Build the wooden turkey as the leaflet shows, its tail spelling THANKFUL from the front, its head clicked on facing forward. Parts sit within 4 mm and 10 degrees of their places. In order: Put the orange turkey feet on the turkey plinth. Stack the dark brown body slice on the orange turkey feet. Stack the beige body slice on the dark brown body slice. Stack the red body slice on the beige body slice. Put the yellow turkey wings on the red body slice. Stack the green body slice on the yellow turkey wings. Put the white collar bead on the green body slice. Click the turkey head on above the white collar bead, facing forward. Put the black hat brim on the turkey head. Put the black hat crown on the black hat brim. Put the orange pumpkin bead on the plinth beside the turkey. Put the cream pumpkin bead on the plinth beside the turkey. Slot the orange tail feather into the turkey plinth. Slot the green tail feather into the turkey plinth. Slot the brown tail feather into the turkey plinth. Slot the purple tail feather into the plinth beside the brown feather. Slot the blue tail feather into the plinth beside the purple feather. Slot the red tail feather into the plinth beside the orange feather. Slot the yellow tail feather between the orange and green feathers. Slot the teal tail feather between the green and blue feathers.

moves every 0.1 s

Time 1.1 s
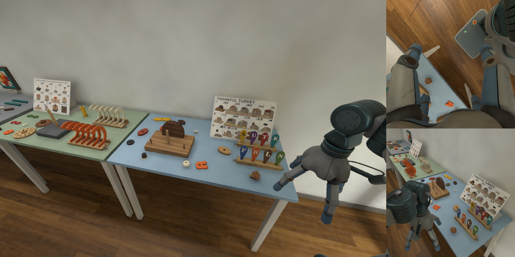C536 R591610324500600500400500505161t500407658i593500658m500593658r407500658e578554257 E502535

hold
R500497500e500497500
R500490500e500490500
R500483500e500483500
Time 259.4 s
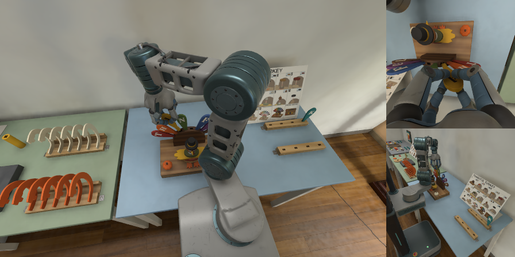C554 R476624353515599502422510562011t500485657i516500656m500515657r484500657e520547307 E493554

Ri488498494m498486493r514498493
Ri488498494m498486493r514498493
Ri488498494m498486493r514498493
Ri488498494m498486493r514498493
Ri488498494m498486493r514498493
R501501500500500499500i488498494m498486493r515498493
R502502500i488498494m498486493r515498493
R502504500i488498494m498486493r514498493
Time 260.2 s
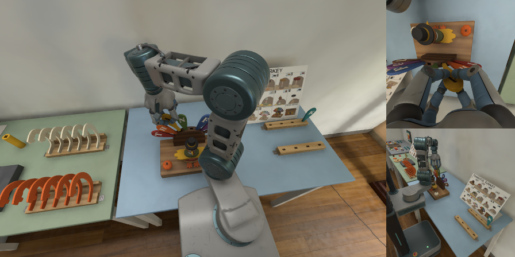C554 R476625353516599502422511562011t500485657i516500656m500515657r485500657e520547308 E493554

R503505500501499499500i488498494m498486493r514498493
R504506501i488498494m498486493r514498493
R503506501500500500500i489498494m498486492r514498492
R503505501i489498494m498486492r514498492
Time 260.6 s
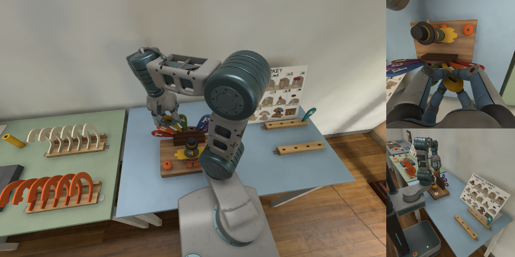C554 R478627353516599503422511562011t500485657i516500656m500515657r485500657e520547308 E493554

R503503500i489498494m498486492r514498492
Ri489498494m498486493r514498493
R500500500i489498494m498486493r514498493
Ri489498494m498486493r514498493
Ri489498494m497486493r514498493
R500500500i489498495m497486493r514498493
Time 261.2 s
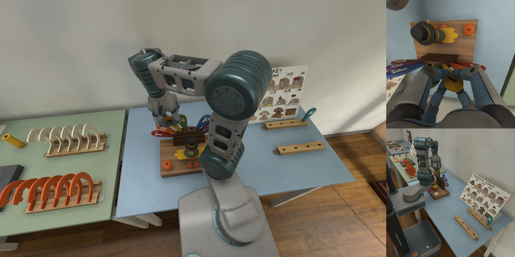C554 R478628353516599503422511562011t500485657i516500656m500515657r485500657e521547307 E493554

R501502500t499510495i489498495m497486493r514498493
R502504500t499510495i489498495m497486493r514498493
R504507500t499510495i489498494m497486493r514498493
R505509500t499510495i489498494m497486493r514498493
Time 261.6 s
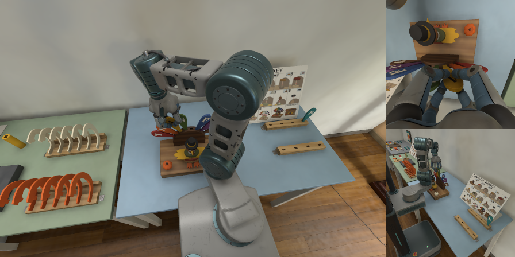C554 R479630353516599503422511562011t500485657i516500656m500515657r485500657e521547307 E493554

R505507501t499510495i489498494m497486493r514498493
R503505501t500508497i492498496m498490495r511498495
Rt500503499i497499499m499496499r504499499
R502503500t500499500i501500500m500501500r499500500
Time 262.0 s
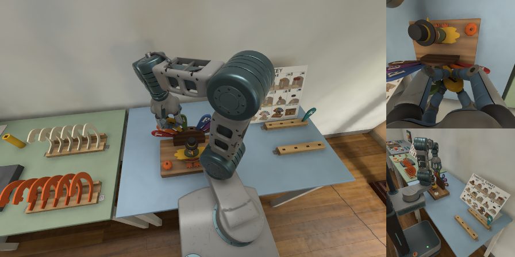C554 R480631353516599503422511562011t500485657i517500656m500515657r484500657e522547308 E493554

Rt500497500i503500500m500503500r497500500
Rt500495500i505500500m500505500r495500500
Rt500486499i514500500m500514499r487500499
Rt500485499i514500500m500514499r487500499
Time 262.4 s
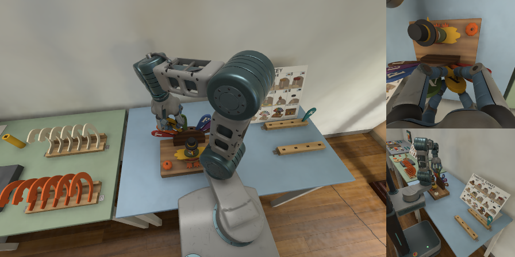C554 R480632353516599503422511562030t500475657i526500657m500524657r476500657e522547308 E493554

Rt500491500i507500501m500509500r492500500
Rt500498500
Rt500502501
Ri499500500
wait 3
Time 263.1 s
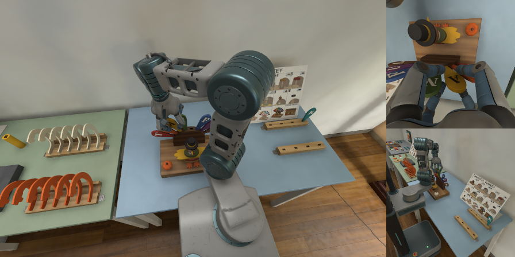C554 R480632353516599503422511562041t500471658i530500658m500530658r470500657e522547308 E493554

R498495500
R495490499
R490482498
R487476498
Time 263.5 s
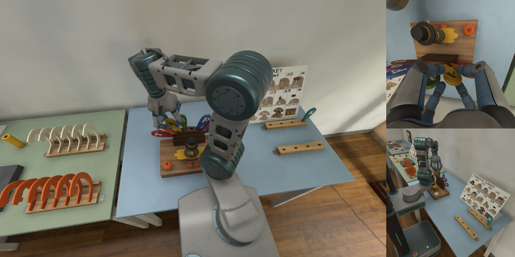C554 R477626353516599503422511562041t500471658i530500658m500530658r470500657e521547307 E493554

R491472499500500501500
R501471500t500499500i501500500r499500500
R519473502501500501500
R534477503502500501500
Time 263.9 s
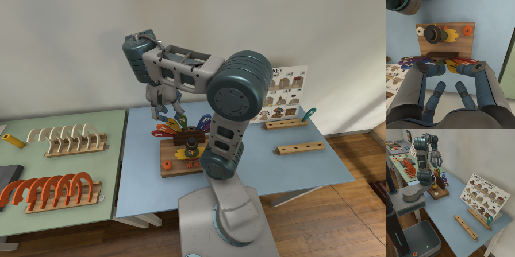C554 R481614353514599504422508562041t500470658i530500658m500530658r470500657e522547307 E493554

R545483505502500501500
R551489508502500501500
R554496510502500500500
R556500510502500499500
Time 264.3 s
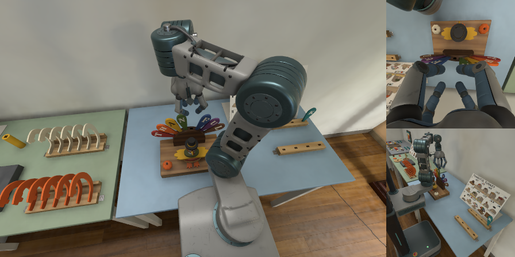C554 R502610356511599507421505561042t500470658i531500658m500530658r469500657e534547303 E493554

R555504510502500499500
R554507511502501499500
R554509512502501499500
R553510512502500499500
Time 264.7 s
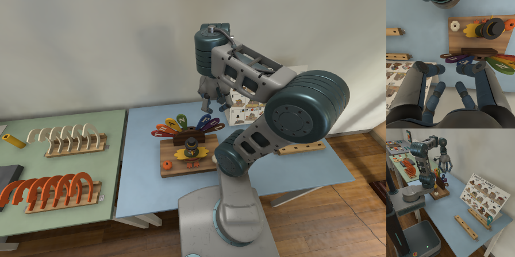C554 R525613361512599509422504562042t500470658i531500658m500530658r469500657e547549296 E493554

R553511513502500499500
R553512513502500498500
R552513512
R551513512501500499500
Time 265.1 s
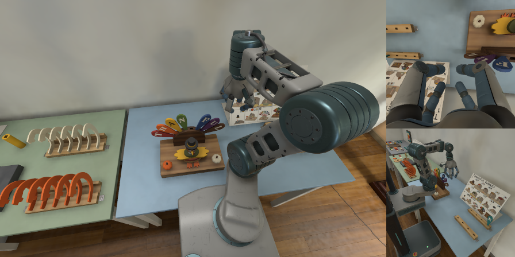C554 R548618366514598511422504562042t500470658i531500658m500530658r469500657e553549291 E493554

R552513513501500498500
R552513513
R551513513
R552513513501501499500
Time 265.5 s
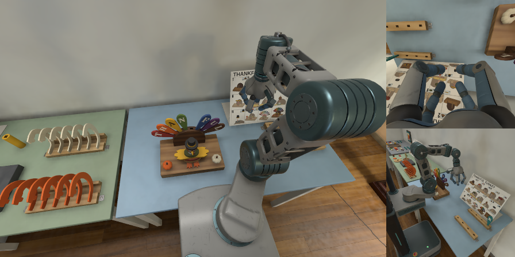C554 R570624371515598511422505562042t500470658i531500658m500530658r469500657e555548293 E493554

R552513513500501498500
R551512513500500498500
R552512513
R553512513500500499500
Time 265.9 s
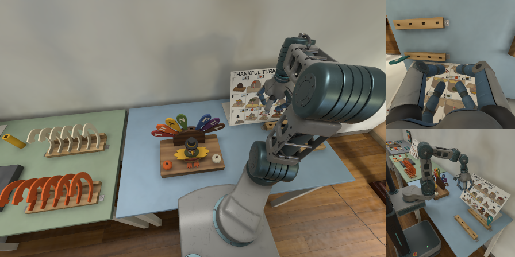C554 R592630376517598510422507562042t500470658i531500658m500530658r469500657e561547302 E493554

R552512513499500499500
R552512514499500499500
R552512514499500499500
R553512513499500500500
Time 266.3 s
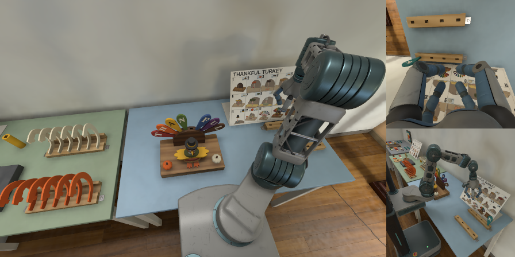C554 R615635381517598507422509562042t500470658i531500658m500530658r469500657e571549314 E493554

R552512513499500500500
R552512513499500500500
R552512514499500500500
R552513514499500501500
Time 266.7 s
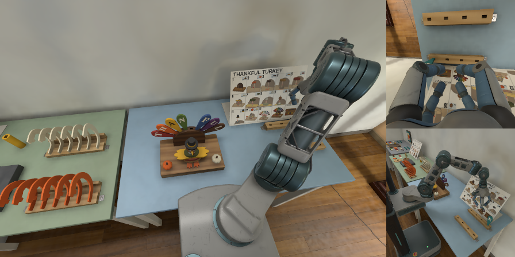C554 R637640386515599505422509561042t500470658i531500658m500530658r469500657e584557326 E493554

R552514513499500501500
R550515513499500500500
R541519511499500498500
R530523509499500495500
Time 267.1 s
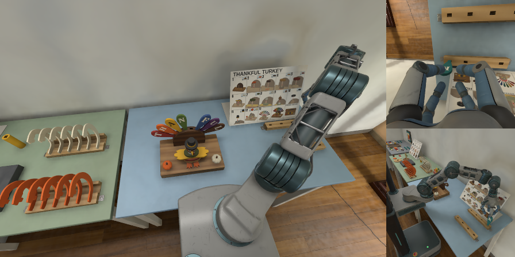C554 R657648390515599502421510561042t500470658i531500658m500530658r469500657e598571335 E493554

R516526506501500491500
R505527504502500488500
R498522502502500489500
R496515502501500492500
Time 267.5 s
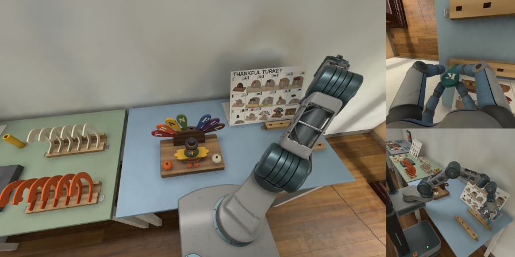C554 R660658391528596504424520561042t500470658i531500658m500530658r469500657e598573338 E493554

R497507502
R498502501500500498500
hold
hold
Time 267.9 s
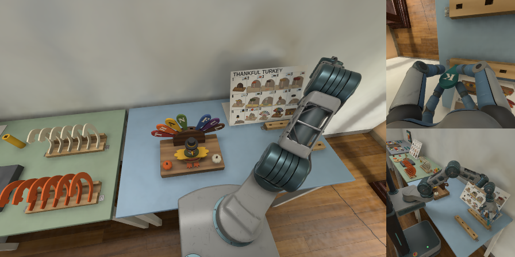C554 R660659391531595504424522561042t500470658i531500658m500530658r469500657e596572338 E493554

hold
R500502500
R501504500
R501505501500500499500
R501504501
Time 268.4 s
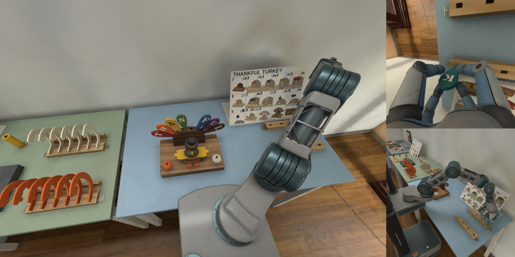C554 R660660391531595504424522562042t500470658i531500658m500530658r469500657e596572339 E493554

hold
hold
Rt500506500i495500500m500495500r505500500
hold
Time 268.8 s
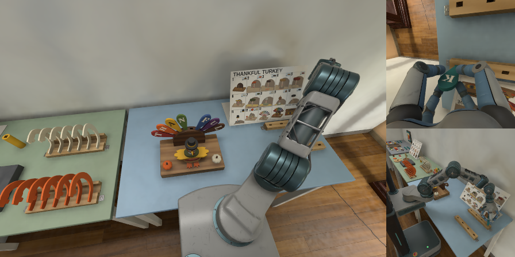C554 R660661392532595504424522561037t500473658i529500658m500528658r471500657e596573339 E493554

Rt500506500i495500500m500495500r505500500
Rt500506500i495500500m500495500r505500500
Rt500506500i495500500m500495500r505500500
Rt500506500i495500500m500495500r505500500
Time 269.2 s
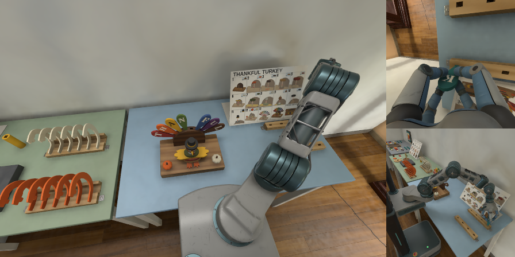C554 R660661392532595504424522561023t500480658i523500658m500522658r477500657e596573339 E493554

Rt500506500i495500500m500495500r505500500
Rt500506500i495500500m500495500r505500500
Rt500506500i495500500m500495500r505500500
Rt500501500i495500500m500494500r500500499
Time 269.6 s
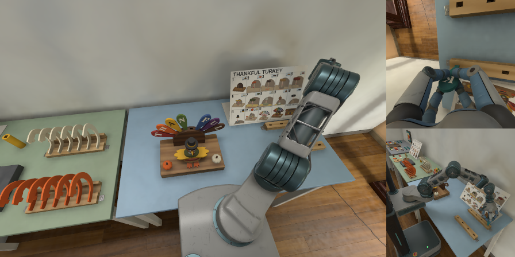C554 R660661392532595504424522562014t500485659i517500658m500518658r481500658e596573339 E493554

R500501500t500500499i494500500m500500499
Rt500505498i496500498m500495498r505500498
Rt500510496i492500496m500490495r512500496
Rt500513494i487500492m500484492r517500493
Ri485500492m500483492r517500492
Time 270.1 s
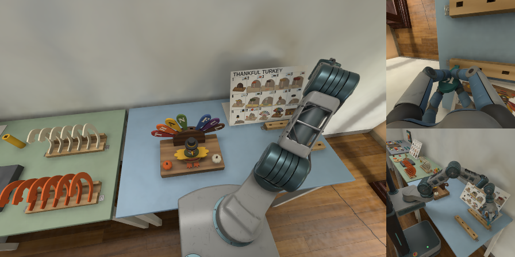C554 R660661392532595504424522561011t500487658i515500657m500516658r482500657e596573339 E493554

Ri486500492m500484491
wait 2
R500497500
R499492500
R496486499
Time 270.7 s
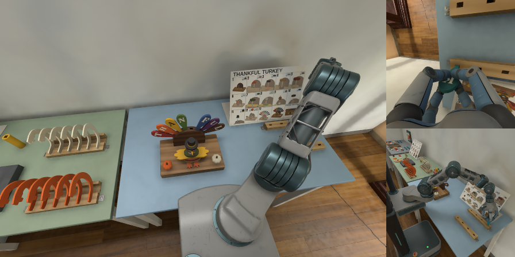C554 R660659392532595504424523562010t500487658i514500657m500516657r482500657e596572339 E493554

R490482498
R476481496500500501500
R462482494e480477485
R453483492500500501500
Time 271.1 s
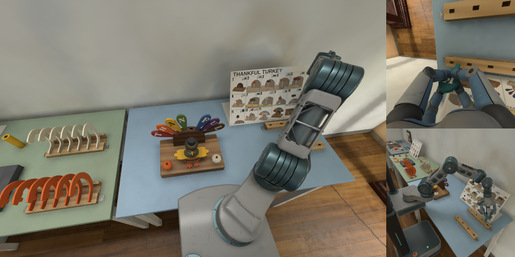C554 R651652390531595505424522561010t500487658i514500657m500516657r483500657e590565334 E493554

R449485490500500502500
R446485491i488500493m499484492
R445485491499500502500m499484492
R445485491m499484492
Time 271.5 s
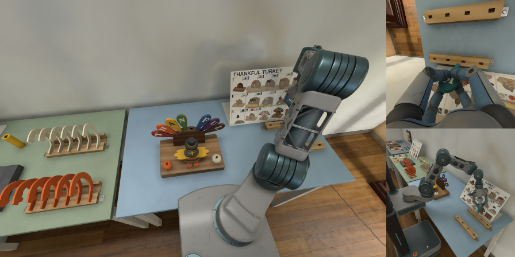C554 R628645387530595505424520561010t500487658i514500657m500516657r483500657e577555326 E493554

R446485491500501502500m499484492
R445484491500500503500m498484491
R445484491499500503500m498484492
R446485491m498484492
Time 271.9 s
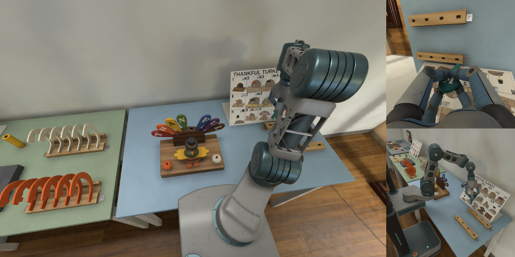C554 R605639383527596506423518561010t500487658i514500656m500516657r483500657e565549317 E493554

R445485491499501502500m498484492
R445485491499500503500m498484492
R446485491i488500494m498484492
R445485491499500502500m498484492
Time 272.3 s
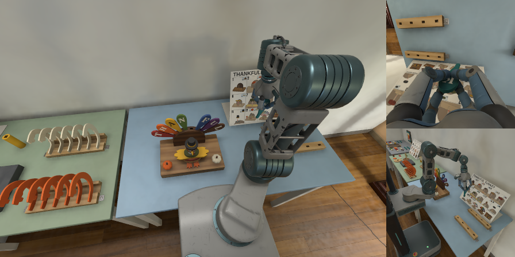C554 R582632379525597505423516561010t500487658i514500657m500516657r483500657e556547309 E493554

R445485491499501503500m498484492
R445485490m498484491
R445485491499500502500t499511494m498484491
R445484491499500502500t499511494m498484491
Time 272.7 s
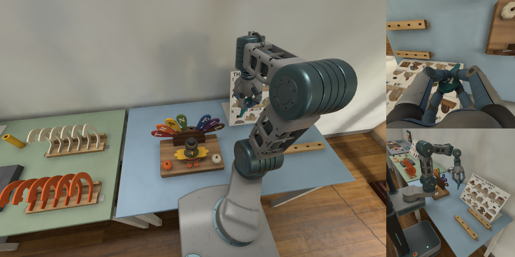C554 R558626375522597505423514562010t500487658i514500657m500516657r483500657e550547304 E493554

R445484491499500503500t499511494m498484492
R445485491t499511494m498484492e488500503
R445485491499500502500m498484492
R444486490498500502500m497484492
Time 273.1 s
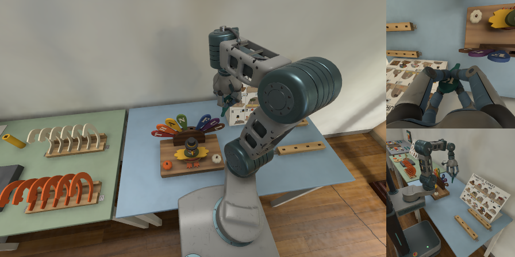C554 R535620372519598505422512562010t500487658i514500657m500516657r483500657e545547305 E493554

R445487488498500502500m497484492
R447490484499500502500t499511495m497484492
R450493479499500502500t499511495m497484492
R459498475m497484492
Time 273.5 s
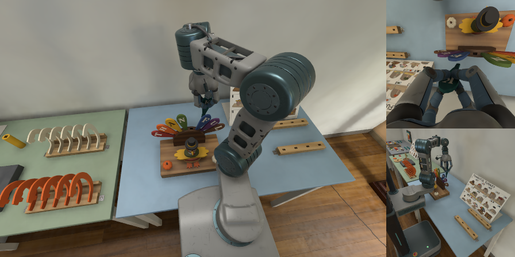C554 R512615365517599503422511562010t500487658i514500657m500516657r483500657e536547307 E493554

R469504474499500501500t499511494m497484491
R482508480t499511494i489500494m497484491
R491510488499500501500t499511494m497484491
R497509495t499511494m497484492
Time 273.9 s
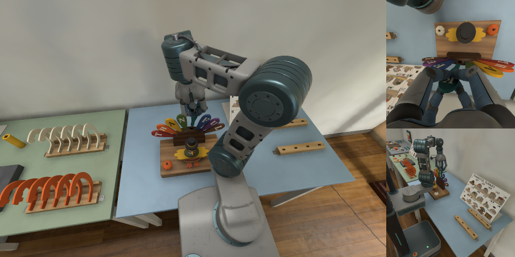C554 R503618357516599503422511562010t500487658i514500657m500516657r483500657e536547303 E493554

R499506498499500501500t499511494m497484492
Rt499511494m497484492
Rt499511494m497484491
Rt499511494m497484491
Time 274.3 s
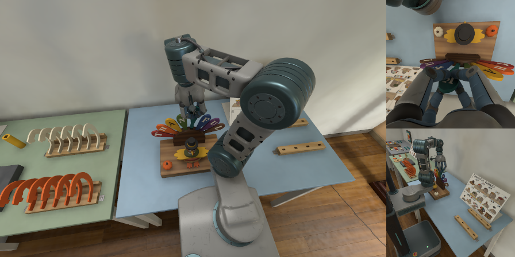C554 R502620356516599502422511562010t500487658i514500657m500516657r483500657e537547303 E493554

Rt499511494m497484491
Rt499511495m497484492
Rt499511495m497484492
Rt499511495m497484492
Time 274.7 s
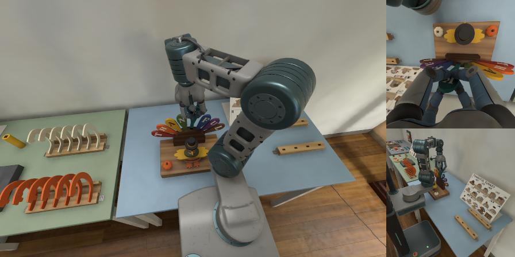C554 R502620356515599502422511562010t500487658i514500657m500516657r483500657e537547302 E493554

Rt499511494m497484491
Rt499511494m497484491
Rt499511494m497484491
Rm497484492
R500501500i490500495m497484492
R501503500501501500500t499511495m497484492
R501504499501502500500t499511495m497484492
R500505499501502500500t499511494m497484491
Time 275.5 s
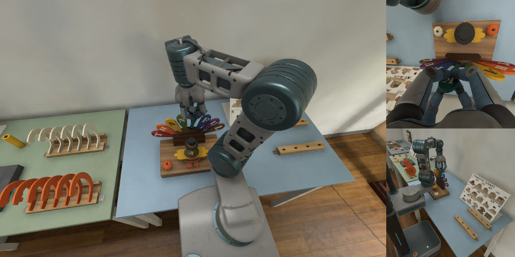C554 R503621356515599502423510563010t500487658i514500657m500516657r483500657e537548302 E493554

R499507499t499511494m497484491
R499508500t499511494m496484491
R500506500t499511494m496484491r516500492
R500504500t499511495m496484492
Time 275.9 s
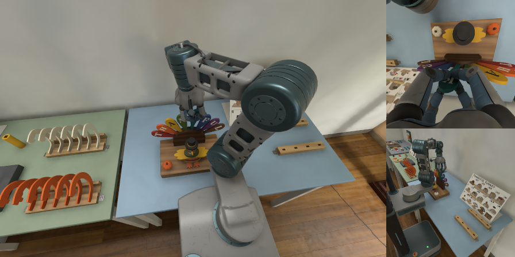C554 R502624356516599503423510563010t500487658i514500657m500516657r483500657e537548301 E493554

Rt499511494m496484491
Rt499511494m496484491
Rt499511494m496484491
Rt499511494m496484491
R500500500t499511494m496484491
R500502500t499511494m496484491
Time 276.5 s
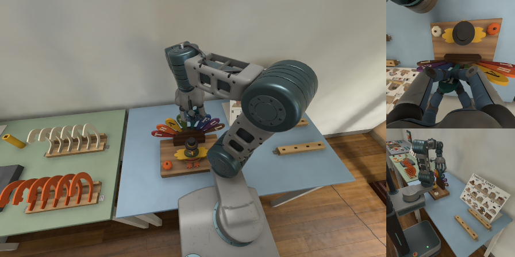C554 R502624356516599503423510563010t500487658i514500657m500516657r483500657e537548301 E493554

R499504500t499511494m496484491
R499508500t499511494m496484491
R499510500t499511494m496484491
R499508500t499511494m496484491
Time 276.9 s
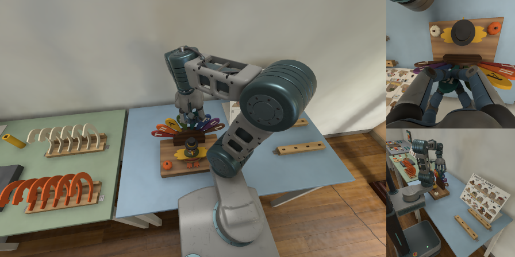C554 R502628356516599503423510563010t500487658i514500657m500516657r483500657e536548302 E493554

R499506499t499508496i493500497m497488494r512500494
Rt500503499i498500499m499496498r504500498
Rt500499500i501500500m500501500r499500500
Rt500497500i503500500m500503500r497500500
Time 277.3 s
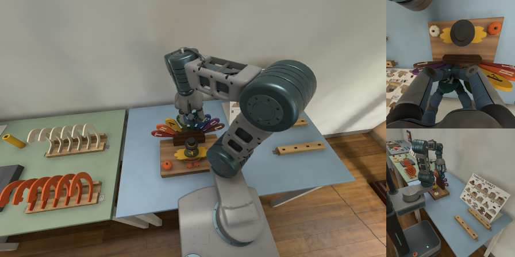C554 R501628356515599503423510563013t500486658i516500657m500518657r481500658e536548302 E493554

Rt500495500i505500500m500505500r495500500
Rt500483499i516500500m500515500r485500500
Rt500483499i516500500m500516500r485500500
Rt500490500i509500501m500508500r493500500
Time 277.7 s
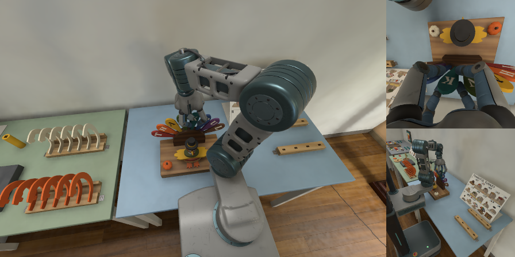C554 R502629356516599503423510563043t500469657i530500657m500531658r468500658e536548301 E493554

Rt500498500i502500500m500501500r501500500
Rt500502500r503500500
Ri499500500m500498500
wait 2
R500495501
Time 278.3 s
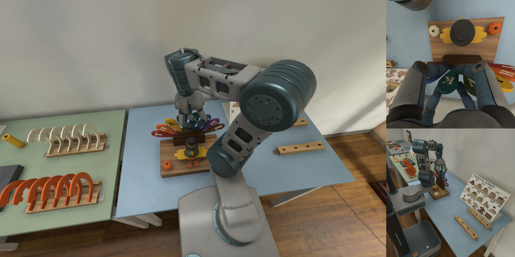C554 R502629356516599503423510563041t500470657i530500657m500530657r470500658e536548301 E493554

R501489501
R503481500499499500500
R505474501
R510472502
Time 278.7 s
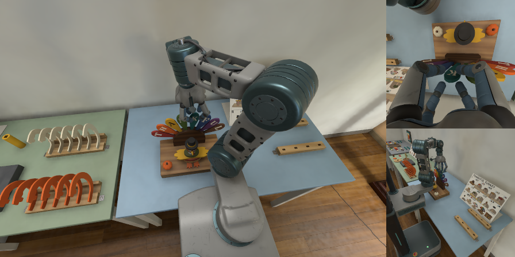C554 R503619356515599502423510563040t500470657i530500657m500530657r470500658e537548302 E493554

R516475502500499500500t500494500i506500500m500506500r494500500
R528484503499499501500t500482500i518500500m500518500r482500500
R540493505499499502500t500481500i519500500m500519500r481500500
R549501507499500503500
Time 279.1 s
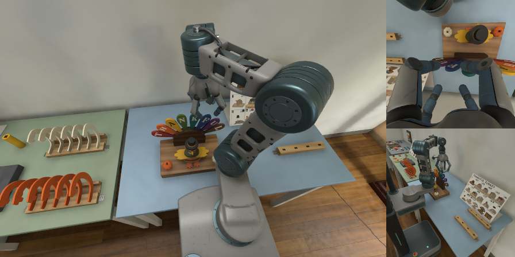C554 R517614358512599502421508561073t500453657i545500658m500545658r454500658e543548301 E493554

R552506507500500503500
R553508507500500503500
R553508507500500504500
R553508507499500504500
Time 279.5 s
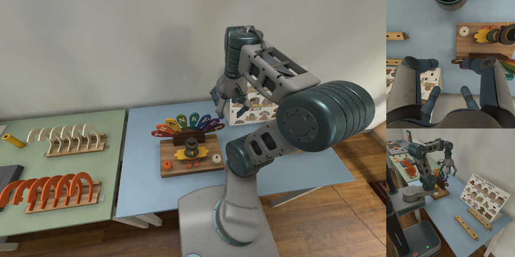C554 R539617360506600501421504561080t500450657i549500658m500549658r450500658e551549292 E493554

R552508507499500504500
R549508507500500503500
R545506507500500503500
R534505505500500503500
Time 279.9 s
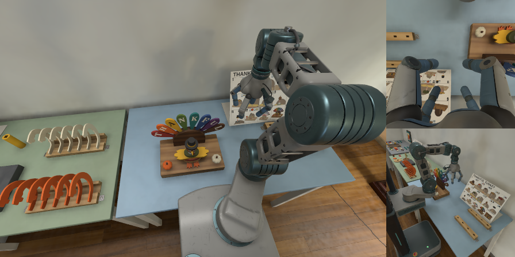C554 R559620363501600500421501561080t500450657i549500658m500549658r450500658e554548291 E493554

R522503503
R510501501
R503500500
hold
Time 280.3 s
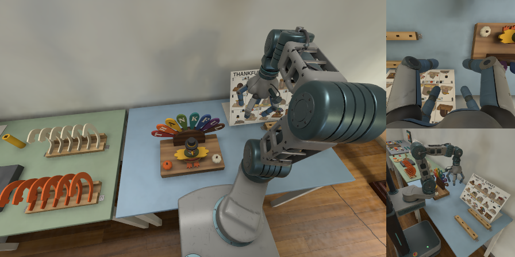C554 R563621363500600500421500561080t500450657i549500658m500549658r450500658e555548292 E493554

hold
hold
hold
hold
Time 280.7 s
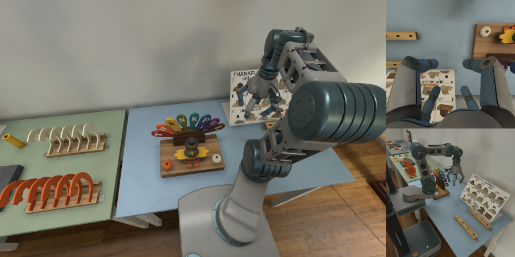C554 R563621363500600500421500561080t500450657i549500658m500549658r450500658e555548292 E493554

hold
hold
hold
hold
